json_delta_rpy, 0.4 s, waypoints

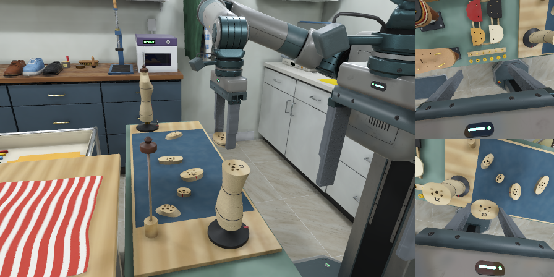R 507 -70 214, 0 -1 -100, 4 -100 1, 76. L 474 352 298, 0 0 -100, 0 -100 0, 128. Base. Camera 741 579 509, -25 -88 -40, -96 26 3

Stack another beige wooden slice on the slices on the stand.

{"right": {"position": {"x": 16.1, "y": 117.3, "z": 23.7}, "rotation": {"roll": 0.3, "pitch": -0.4, "yaw": -3.4}, "grip": 0.55}, "left": {"position": {"x": -0.1, "y": 0.4, "z": -0.1}}, "base": {"forward": 0.0, "left": -0.1, "turn_left": 0.0}}
